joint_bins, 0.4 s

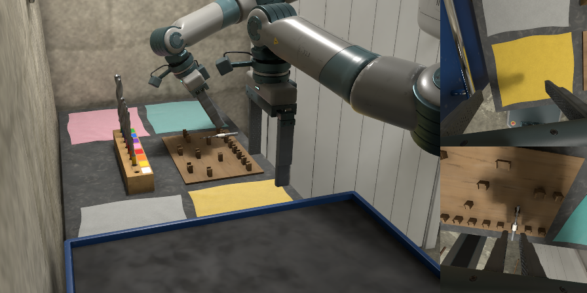R joints 70 17 -87 58 89 -102 28, 611 -166 875, -47 -11 -88, 25 -97 -1, 24. L joints 54 47 -60 115 69 -101 74, 531 263 954, 0 0 -100, 25 -97 0, 128. Torso joints 816. Camera 656 1120 1378, -4 -91 -41, -100 4 -1

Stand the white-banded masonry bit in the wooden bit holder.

121 121 127 112 123 133 120 47 128 128 128 128 128 128 128 255 128
